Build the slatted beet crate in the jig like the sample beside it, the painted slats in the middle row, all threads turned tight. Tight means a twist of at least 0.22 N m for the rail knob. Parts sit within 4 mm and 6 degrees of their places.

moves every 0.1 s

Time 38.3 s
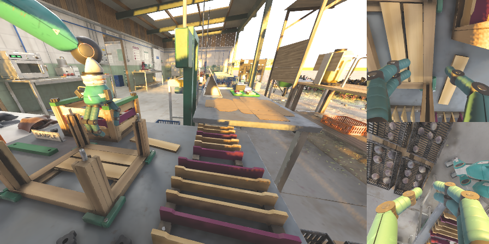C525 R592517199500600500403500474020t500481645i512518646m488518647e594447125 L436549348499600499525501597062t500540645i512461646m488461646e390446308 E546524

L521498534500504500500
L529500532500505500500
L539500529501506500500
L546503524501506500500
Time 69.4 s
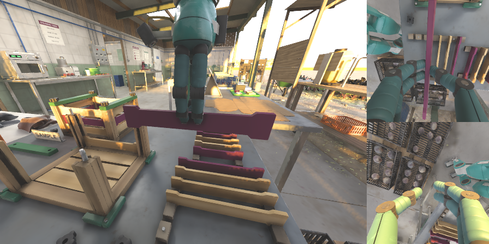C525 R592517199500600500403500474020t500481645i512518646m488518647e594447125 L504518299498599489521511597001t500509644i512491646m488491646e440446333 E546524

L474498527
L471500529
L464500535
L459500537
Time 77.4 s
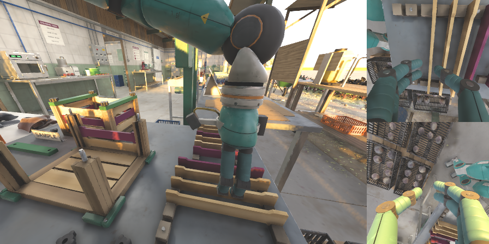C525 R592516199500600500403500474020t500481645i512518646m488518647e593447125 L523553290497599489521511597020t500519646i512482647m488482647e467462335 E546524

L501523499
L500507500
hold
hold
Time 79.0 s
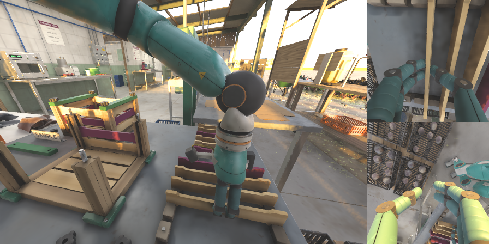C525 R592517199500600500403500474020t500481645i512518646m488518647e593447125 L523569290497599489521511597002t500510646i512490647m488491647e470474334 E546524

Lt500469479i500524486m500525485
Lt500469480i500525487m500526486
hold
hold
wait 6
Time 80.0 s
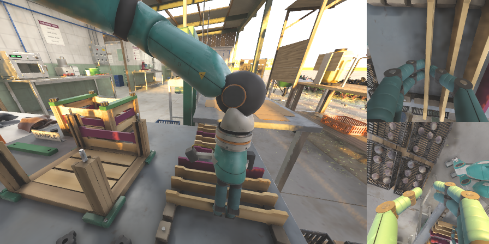C525 R592517199500600500403500474020t500481645i512518646m488518647e593447125 L523569290498599489521511597001t500509645i512491647m488491647e470474334 E546524

L500488500e500489501
L500475500
L500465500
L500459500
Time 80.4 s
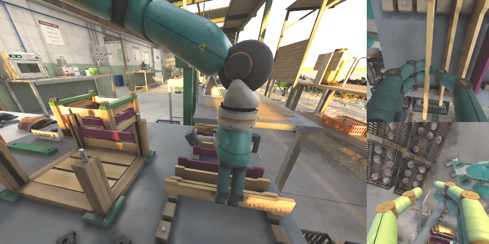C525 R592516199500600500403500474020t500481645i512518646m488518647e593447125 L523557291498599489521511597001t500509645i512491647m488491647e469468335 E546524

L500452500
L499448500
L495447502e485467498
L490449505e478467498
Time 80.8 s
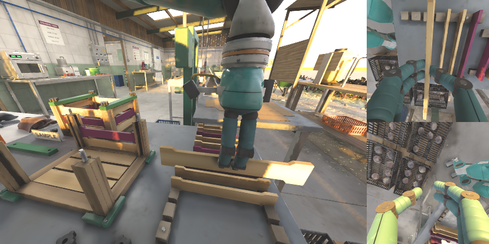C525 R592517199500600500403500474020t500481645i512518646m488518647e593447125 L521535291498599490521511597001t500509645i512491647m488491647e463455335 E546524

L481453511
L471461517
L464472522
L460482525
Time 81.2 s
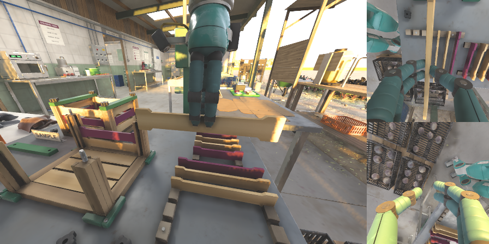C525 R592517199500600500403500474020t500481645i512518646m488518647e593447125 L508519300498599489521511597001t500509645i512491647m488491647e445445334 E546524

L464491523
L469497519
L467500521
L460500525
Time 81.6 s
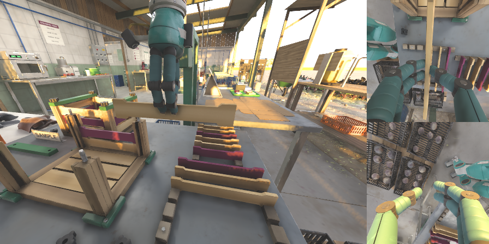C525 R592517199500600500403500474020t500481645i512518646m488518647e593447125 L493518309498599489521511597001t500509645i512491647m488491647e424445330 E546524

L456500527
L454500528
L454500528
L455500528501500500500
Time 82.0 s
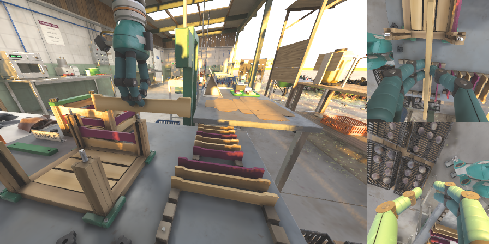C525 R592517199500600500403500474020t500481645i512518646m488518647e593447125 L475518320498599489521511597001t500509645i512491647m488491647e404445319 E546524

L455500528
L454500529e471501473
L454500529
L455500528t500471481i500525486m500526485
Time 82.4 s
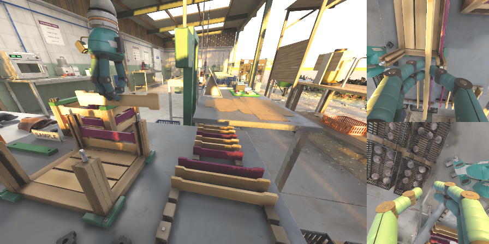C525 R592517199500600500403500474020t500481645i512518646m488518647e594447125 L453518335498599490521511597001t500509645i512491647m488491647e390444307 E546524

L455500528
L456502528
L464510523
L474517516e497503497
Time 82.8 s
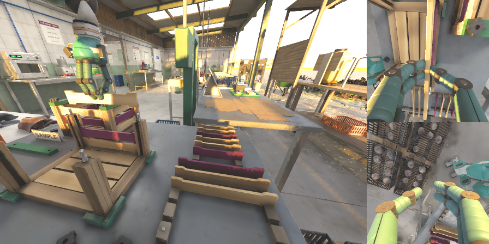C525 R592517199500600500403500474020t500481645i512518646m488518647e594447125 L435521346498599490521511597001t500509645i512491646m488491647e385444301 E546524

L487512508
hold
L500500500
hold
hold
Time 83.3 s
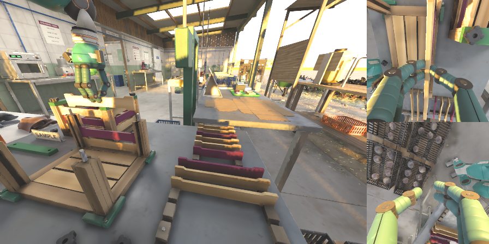C525 R592517199500600500403500474020t500481645i512518646m488518647e593447125 L433523347498599490521510597001t500509645i512491646m488491647e385444300 E546524

L501505499501500502500
L501510498501500504500
L500513499501500505500
L500513500500500504500
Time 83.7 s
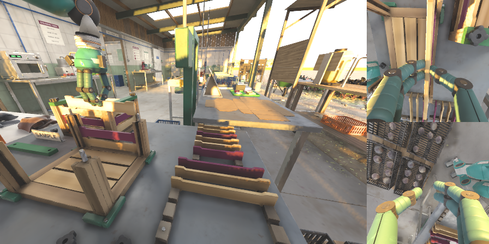C525 R592517199500600500403500474020t500481645i512518646m488518647e593447125 L433526347493599491521510597001t500509645i512491646m488491647e386444302 E546524

L500512500500500502500
L501509500
L502508500
L504507500500501500500
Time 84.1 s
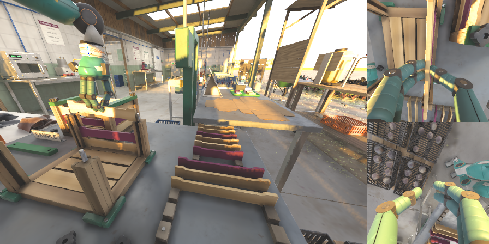C525 R592517199500600500403500474020t500481645i512518646m488518647e594447125 L434531347491599491521510597001t500509645i512491646m488491647e388444305 E546524

L503507501
L503506500500501499500
L503504498500499498500
L503503497500497498500
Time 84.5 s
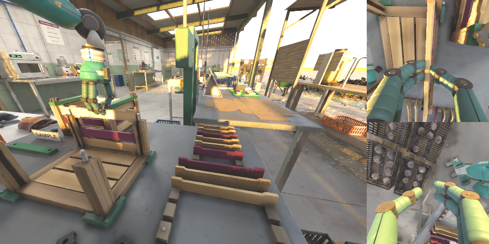C525 R592516199500600500403500474020t500481645i512518646m488518647e594447125 L434533347492599491521510597001t500509645i512491646m488491647e389444305 E546524

L501510498500499497500
L500519500499501496500t500477487i500519490m500520490
L501522500t500492496i500507497m500507497
L500519499499500499500t500501500i500499500m500499500
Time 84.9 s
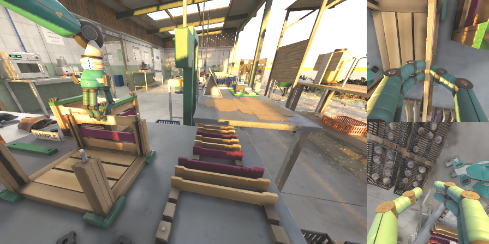C525 R592517199500600500403500474020t500481645i512518646m488518647e594447125 L433539347496599490521510597002t500510645i512491646m488491647e389445306 E546524

L502511499t500502500i500498500m500498500
Lt500502500i500497500m500497500
Lt500503500i500496500m500496500
Lt500506500i500494500m500494500
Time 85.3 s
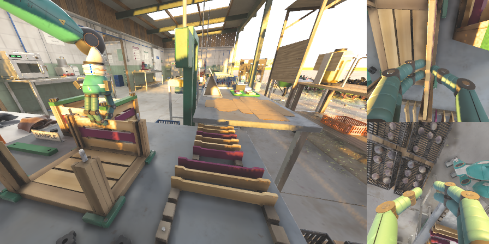C525 R592517199500600500403500474020t500481645i512518646m488518647e593447125 L433543347496599490521511597009t500514646i512488647m488488647e390445308 E546524

L499500500
Lt500503500i500497500m500497500
L500493500
L502478499
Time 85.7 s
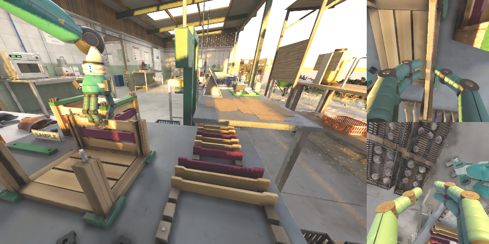C525 R592517199500600500403500474020t500481645i512518646m488518647e593447125 L433542347497599490521511597018t500518646i512483647m488483647e390445307 E546524

L510472492t500501500i500499500m500499500
L526480479e497502497
L539491471
L544497468
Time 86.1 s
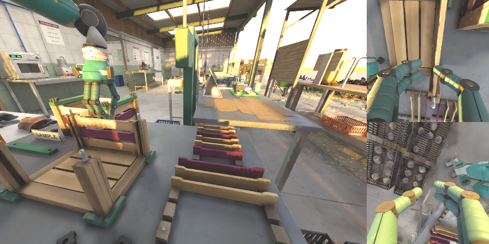C525 R592517199500600500403500474020t500481645i512518646m488518647e594447126 L444533339497599490521510597020t500519646i512482647m488482647e389445306 E546524

L544500467
L544500467
L545500468
L547500470
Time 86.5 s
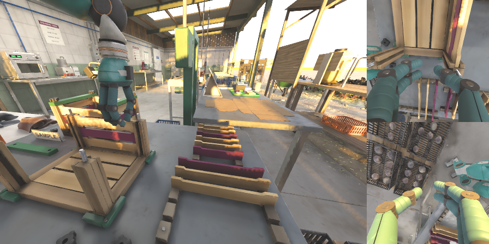C525 R592516199500600500403500474020t500481645i512518646m488518647e594447125 L463533324496599490521510597020t500519646i512482647m488482647e398446315 E546524

L548500473
L549500475e545504529
L550500477e550502528
L551500480500500499500e553503524
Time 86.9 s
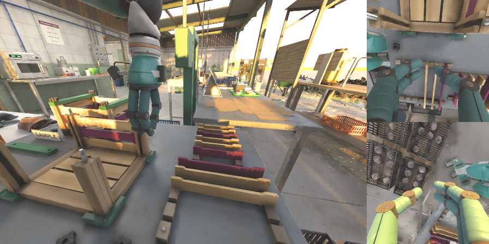C525 R592516199500600500403500474020t500481645i512518646m488518647e594447125 L485533313496599490521510597020t500519646i512482647m488482647e418447328 E546524

L552500482e555505520
L553500484e558504515
L553505485e558506511
L552512487e557508506
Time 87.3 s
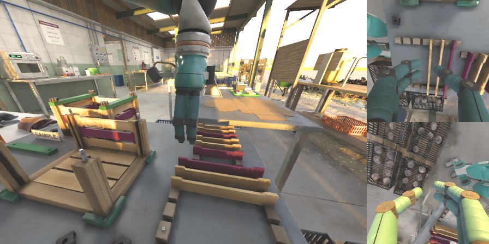C525 R592516199500600500403500474020t500481645i512518646m488518647e594447125 L508534305497599490521510597020t500519646i512482647m488482647e443450335 E546524

L545523488499500499500
L535536490
L524543494
L512543497
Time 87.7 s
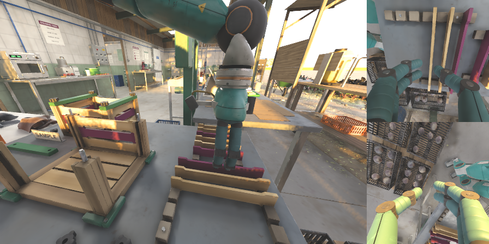C525 R592517199500600500403500474020t500481645i512518646m488518647e593447125 L524548300497599489521511597020t500519646i512482647m488482647e463459335 E546524

L504533499
L500516500
hold
hold
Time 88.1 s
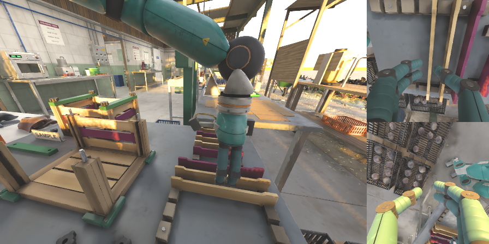C525 R592516199500600500403500474020t500481645i512518646m488518647e593447125 L525557300497599489521511597020t500519646i512482647m488482647e466464335 E546524

L500500500
L501504500
L501512500
L501518501
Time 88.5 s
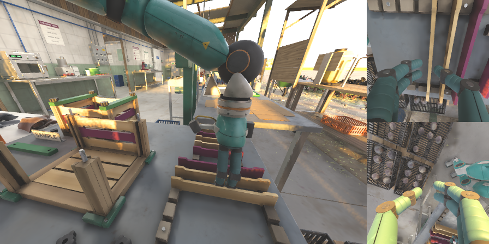C525 R592517199500600500403500474020t500481645i512518646m488518647e593447125 L525559300498599489521511597020t500519646i512482647m488482647e466466335 E546524

L501520501
L500519500t500495500i500505500m500506500
L500518500
L500514500t500495500i500505500m500506500e505505499
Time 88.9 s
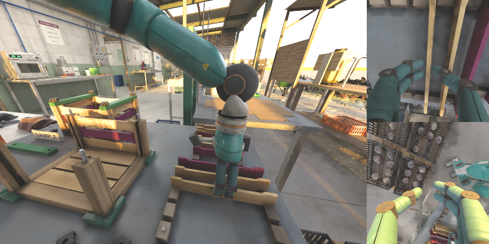C525 R592517199500600500403500474020t500481645i512518646m488518647e594447125 L525568300498599489521511597013t500516646i512485647m488486647e468471335 E546524

Lt500495500i500505500m500506500e503501499
Lt500495500i500505500m500506500
Lt500495500i500505500m500506500
Lt500500499i500506499m500501499
